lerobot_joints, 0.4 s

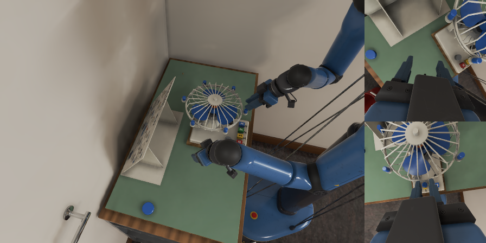R joints -49 -20 142 -24 -99 40, 331 -65 1086, 53 0 -85, 0 -100 0, 22. L joints 9 -2 119 24 -99 -43, 476 183 1046, 33 -36 -87, -68 -73 5, 62. Torso joints 826. Base. Camera 454 570 1806, 14 -55 -82, -97 -25 0
{"right_j1.pos": -48.8, "right_j2.pos": -19.8, "right_j3.pos": 142.1, "right_j4.pos": -24.1, "right_j5.pos": -98.9, "right_j6.pos": 39.7, "right_grip.pos": 23, "left_j1.pos": 8.6, "left_j2.pos": -1.6, "left_j3.pos": 119.3, "left_j4.pos": 24.5, "left_j5.pos": -99.3, "left_j6.pos": -42.8, "left_grip.pos": 66, "t1.pos": 826.0, "forward.pos": 0.0, "left.pos": 0.0, "turn_left.pos": 0.0}

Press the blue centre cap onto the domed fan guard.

{"right_j1.pos": -34.9, "right_j2.pos": -32.9, "right_j3.pos": 142.6, "right_j4.pos": -20.1, "right_j5.pos": -79.6, "right_j6.pos": 33.4, "right_grip.pos": 23, "left_j1.pos": 13.3, "left_j2.pos": 2.0, "left_j3.pos": 104.2, "left_j4.pos": 18.0, "left_j5.pos": -81.5, "left_j6.pos": -34.0, "left_grip.pos": 66, "t1.pos": 826.0, "forward.pos": 0.0, "left.pos": 0.1, "turn_left.pos": 0.0}
